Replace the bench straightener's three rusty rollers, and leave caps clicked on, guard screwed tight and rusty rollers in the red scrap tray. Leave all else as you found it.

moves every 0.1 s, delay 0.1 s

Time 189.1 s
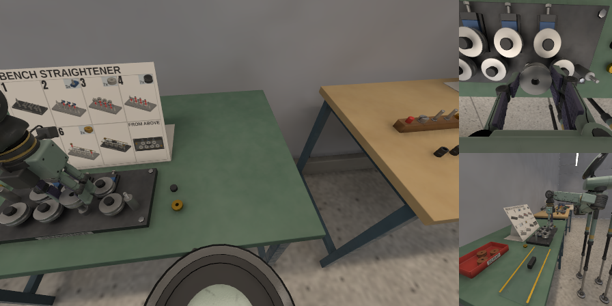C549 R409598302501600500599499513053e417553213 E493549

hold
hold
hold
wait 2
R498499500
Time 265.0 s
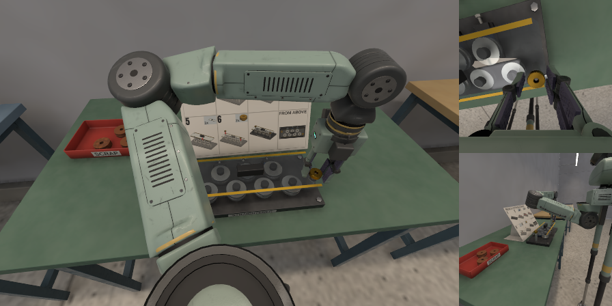C549 R555596317500600500600500499038e465543323 E493549

R500500500500441500500e500496498
R500500500500445500480
R500500500500465500500
R500499500500490500500
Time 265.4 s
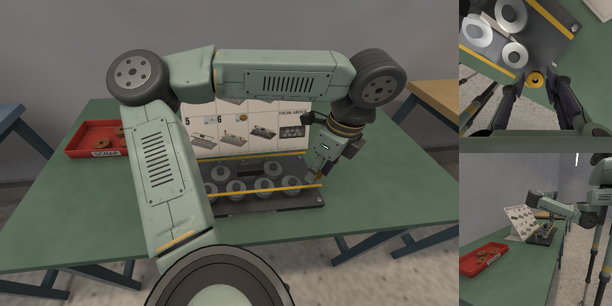C549 R555596317500600500565500576035e465539320 E493549

R500500500500522500500e501513506
R500500500500545500500
R500500500500558500500
R500500500500560500500e505528513
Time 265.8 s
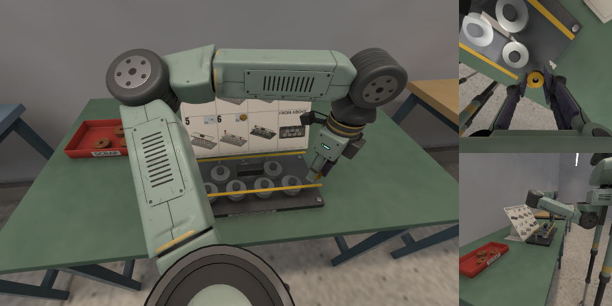C549 R555596317500600500582500557028e465543322 E493549

R500500500500559500500
R499500500500559500500e502510504
R499500500500558500500e500501500
R499500500500559500500e500498499
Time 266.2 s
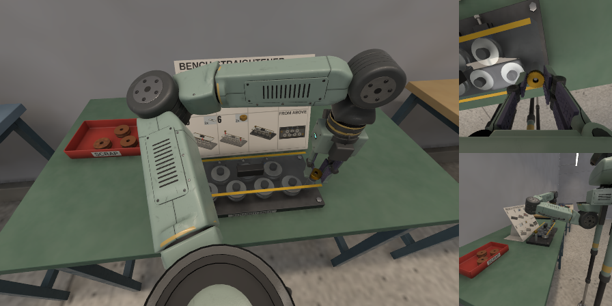C549 R555596317500600500597500477028e467552326 E493549

R499500500500560500500e501503501
R499500500500559500500e500501500
R499500500500559500500e499496498
R499500500500560500500e500498499
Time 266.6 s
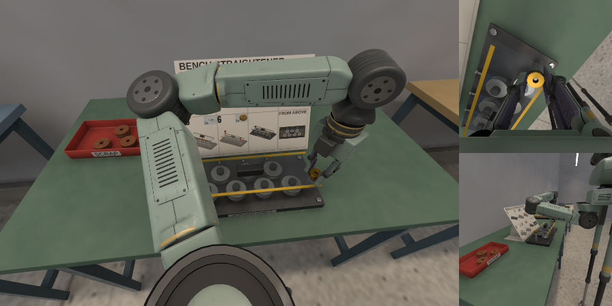C549 R555596317500600500549500413028e467553327 E493549

R499500500500559500500e500498499
R499500500500559500500e501503501
R499500500500559500500e500500500
R499500501500558500500e499501500
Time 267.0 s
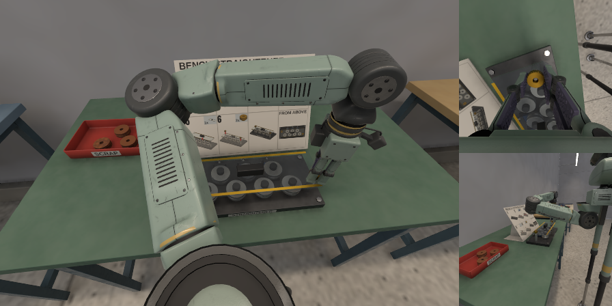C549 R555596317500600500467500406028e467552326 E493549

R499500501500559500500e500498499
R499500501500559500500e500501500
R499500501501558500500e499495498
R499500501501560500500e500500500
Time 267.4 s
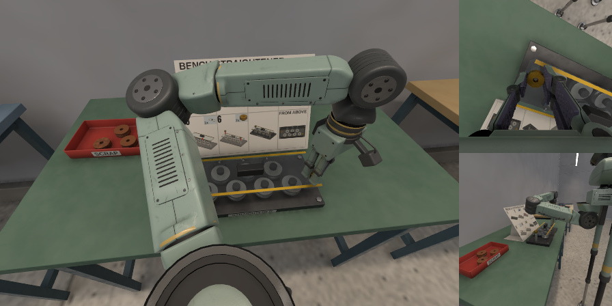C549 R555596317500600499408500460028e467552327 E493549

R499500501501560500500e499498499
R499500501500559500500e501504501
R499500501500558500500e499499499
R499500501500559500500e501503501
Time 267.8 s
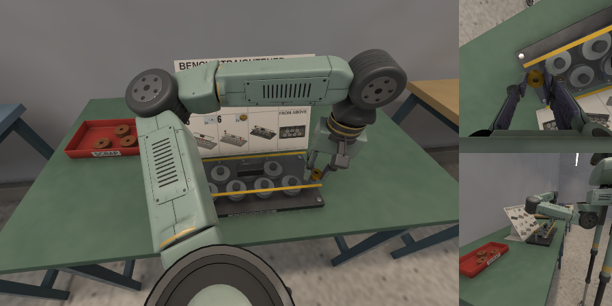C549 R555596317500600500409500541028e467552327 E493549

R499500501500559500500e500502501
R499500501500554500500e500503501
R499500501500536500500
R499500501500514500500
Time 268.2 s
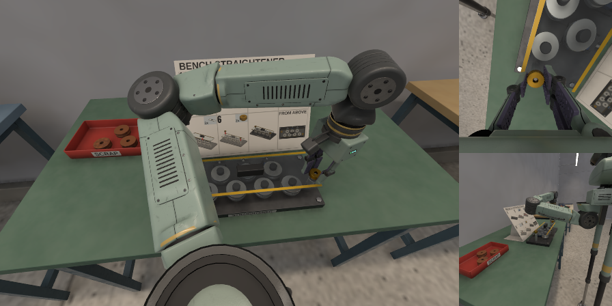C549 R555597317500600500468500595028e467553327 E493549

hold
hold
R500500500500500500500
hold
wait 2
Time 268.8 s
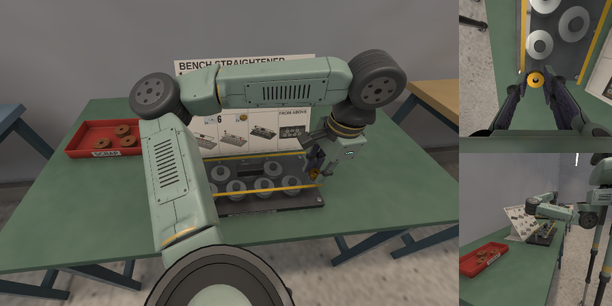C549 R555596317500600500481500598028e467554327 E493549

R499500501500499500510
R499500501500495500500
R500500501500477500500
R500500500500458500500
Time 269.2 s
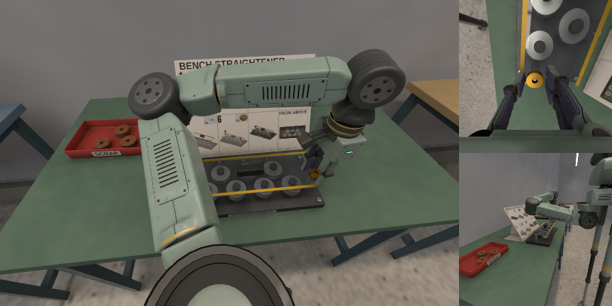C549 R555596317500600500476500597038e467554327 E493549

R500500500500446500500
R500500500500445500500
R500500500500445500500e497483492
R500500500500446500500e498490495
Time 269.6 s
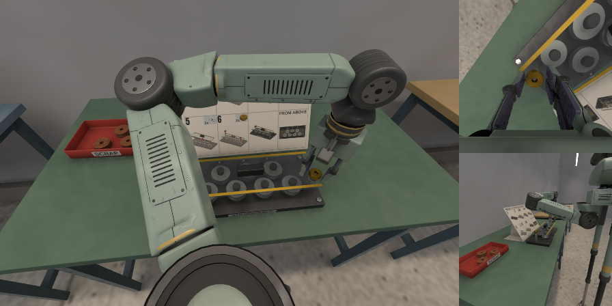C549 R555596317500600500412500547038e465544323 E493549

R500500500500446500500e499498499
R500500500500444500500e499498499
R500500500500444500500e500500500
R500500500500445500500e499498499
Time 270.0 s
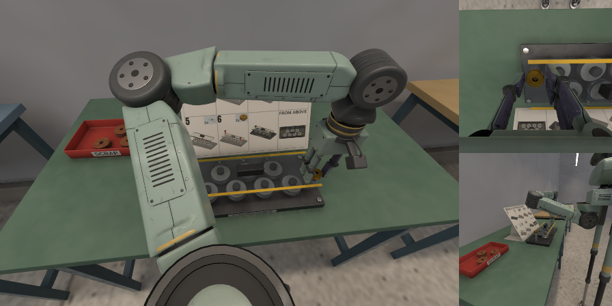C549 R555596317500600500404500472038e465543322 E493549

R500500500500445500500e500504502
R500500500500445500500e500500500
R500500500501444500500e500502501
R500500500501444500500e499496498
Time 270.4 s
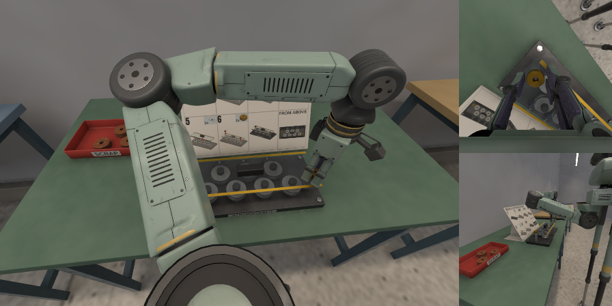C549 R555597317500600500443499418038e465543323 E493549

R500500499500445500500e500501500
R500500500500445500500e499500500
R500500500500445500500e500504502
R500500500500444500500e499498499
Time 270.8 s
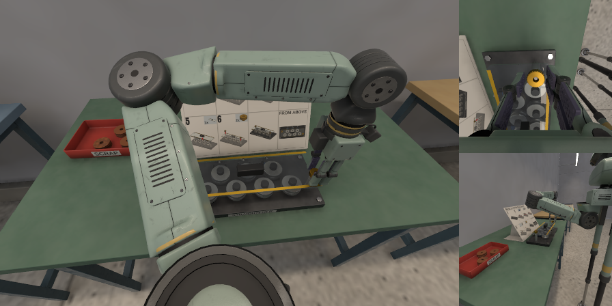C549 R555596317500600500517500401038e465543322 E493549

R500500500500445500500e499500500
R500500500500445500500e499496498
R500500500500446500500e500500500
R500500500500446500500e500503501
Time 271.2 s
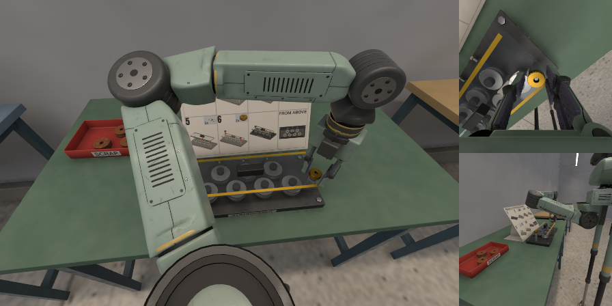C549 R555597317500600500582500442038e465543322 E493549

R500499500500446500500e501502501
R500500500500444500500e500500500
R500500500500445500500e500498499
R500500500500445500500e501504502
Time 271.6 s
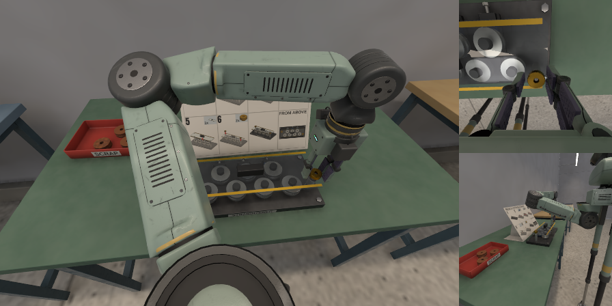C549 R555596317500600500597500524038e465543322 E493549

R500500500500444500500e500498499
R500500500500448500480
R500500500500468500500
R500499500500491500500
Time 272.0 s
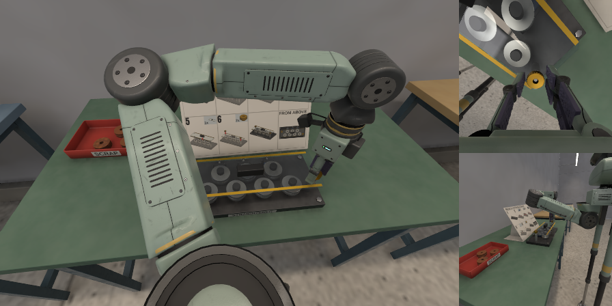C549 R555596317500600500563500577034e465541321 E493549

R500500500500522500500
R500500500500545500500e503523511
R500500500500557500500
R500500500500559500500
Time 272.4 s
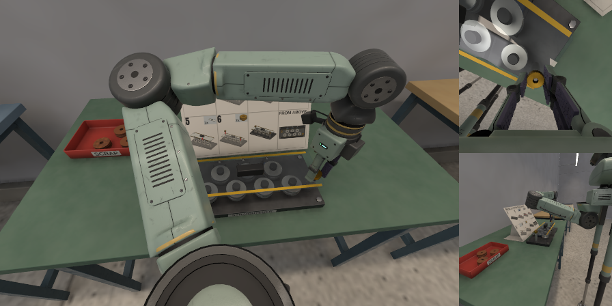C549 R555596317500600500591500541028e465546324 E493549

R499500500500560500500
R499500500500560500500e502510504
R499500500500559500500e501505502
R499500500500559500500e499500500
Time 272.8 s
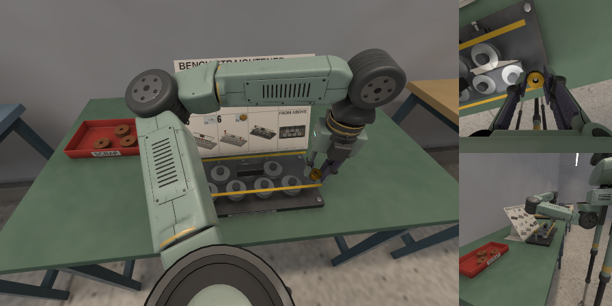C549 R555596317500600500595500469028e467552326 E493549

R499500500500560500500e500503501
R498500500500558500500e499499499
R498500500500559500500e499496498
R498500500500560501500e499498499
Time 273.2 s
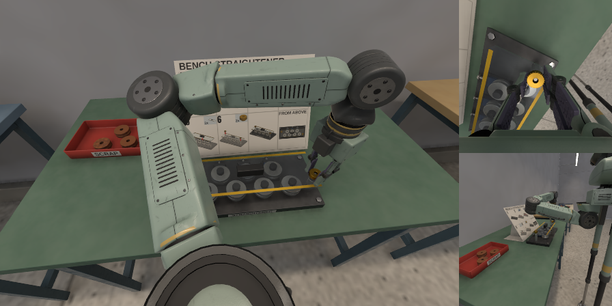C549 R555597317501600500541500409028e467553327 E493549

R498500500500559501500e500498499
R498500500500559501500e499500500
R498500501500559501500e499498500
R498500501500559501500e500501501
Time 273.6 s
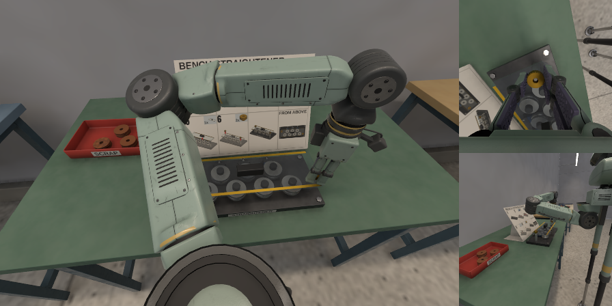C549 R555596317500600500460500409028e467552326 E493549

R498500501500558500500e499499499
R498500501500558500500e498500499
R498501501501559500500e499494497
R498501501501560500500e500501500
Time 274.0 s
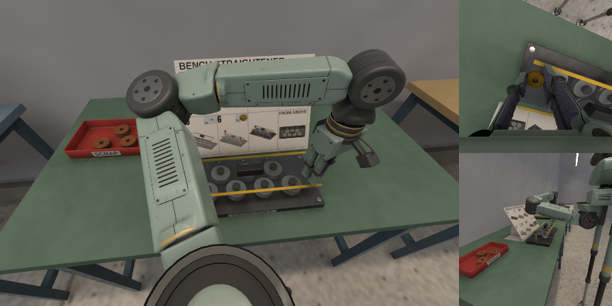C549 R555596317500600499402500478028e467552326 E493549

R498501502501560500500e499496498
R499501502500558500500
R499501502501559500500e499498499
R499501502501559500500e500501500
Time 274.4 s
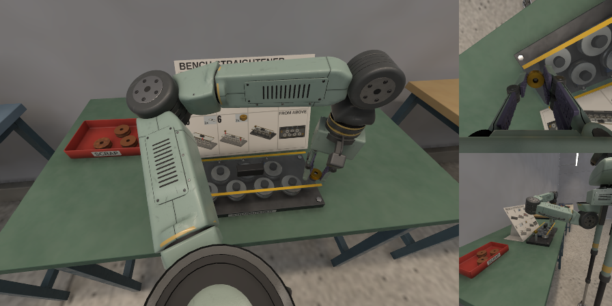C549 R555597317500600500413500549028e467553327 E493549

R499501502501559500500e500501500
R499501502500555500500e500504501
R499501501500536500500
hold
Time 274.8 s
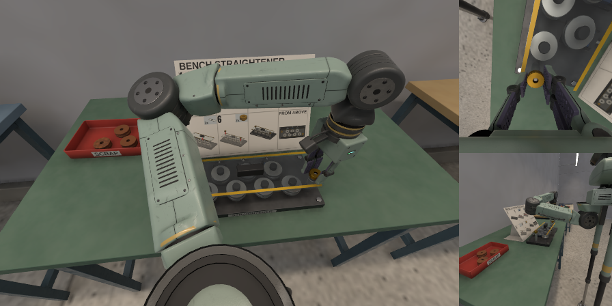C549 R555597317500600500473500596028e467554327 E493549

R500500501501503500500
hold
hold
R500500501500499500510
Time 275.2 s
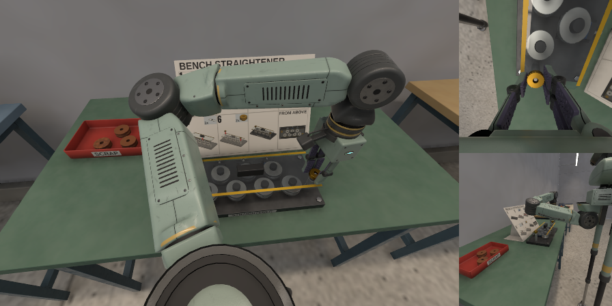C549 R555597317500600500479500598028e467554327 E493549

R500500501500495500500
R500500501501477500500
R500500500501458500500
R499500500500447500500e495474489
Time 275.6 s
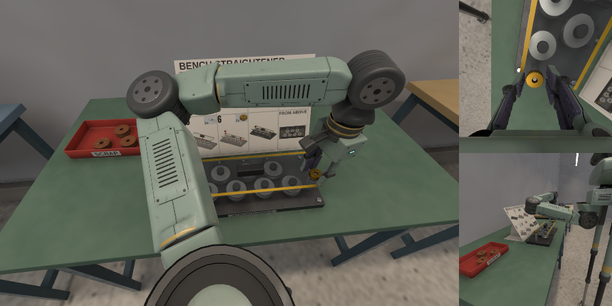C549 R555597317500600500459500591038e467553327 E493549

R500500500500445500500
R500500500500445500500e498484493
R500500500500446500500e499493497
R500500500500445499500e499500499
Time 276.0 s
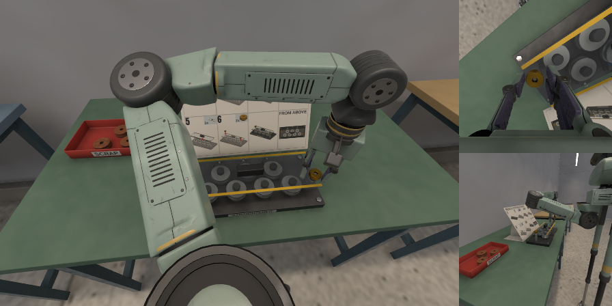C549 R555597317500600500407499538038e465543323 E493549

R500500500500445500500e499499499
R500500500500445500500e500505502
R500500500500445500500e500499500
R500500500500446500500e500502501
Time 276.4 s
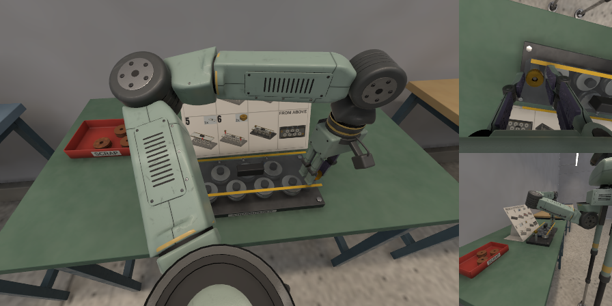C549 R555597317500600500408500461038e465543323 E493549

R500500500500446500500e499496498
R500500500500445500500e501502501
R500500500500445500500e499500500
R500500500500445500500e499503501
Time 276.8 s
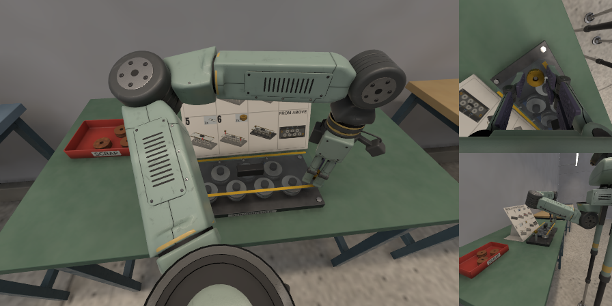C549 R555597317500600500461499408038e465543322 E493549

R500500500501446500500e499498499
R500500500501445500500e500500500
R500500500500446500500e499498499
R500500500500446500500e500500500
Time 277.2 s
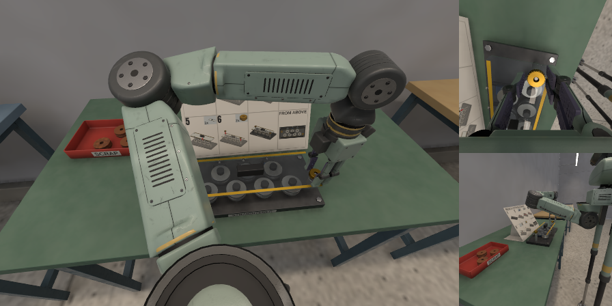C549 R555597317500600500545500411038e465543322 E493549

R500500500500446500500e500503501
R500500500500445500500e500502501
R500500500500444500500e500502501
R500500500500445500500e500497499
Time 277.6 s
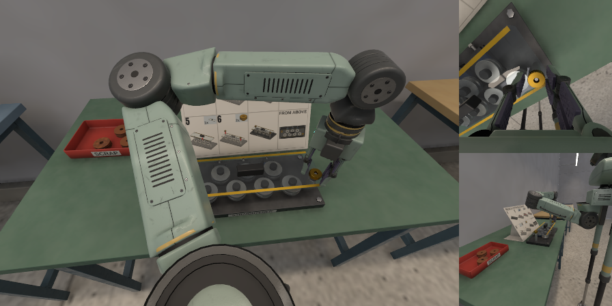C549 R555597317500600500591500459038e465543323 E493549

R500500500500446500500e500499499
R500500500500445500500e500498499
R500500500500445500500e500504502
R500500500500445500500e500497499
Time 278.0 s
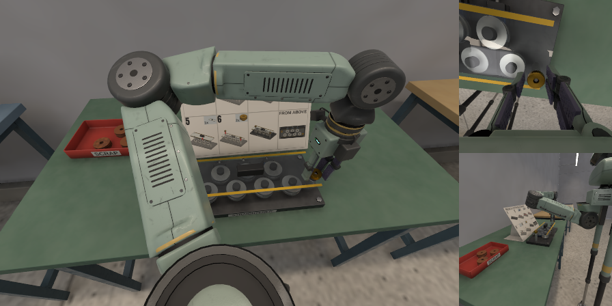C549 R555597317500600500594500535038e465543322 E493549

R500500500500449500480
R500500500500468500500
R500500500500492500500
R500500500500522500500e501513506
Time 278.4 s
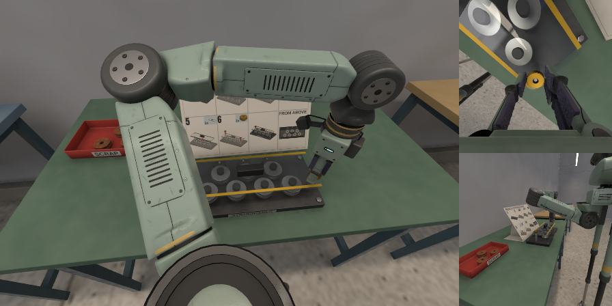C549 R555597317500600500560500580029e465539321 E493549

R500500500500545500500
R500500500500556500500
R500500500500560500500e504528512
R500500500500559500500
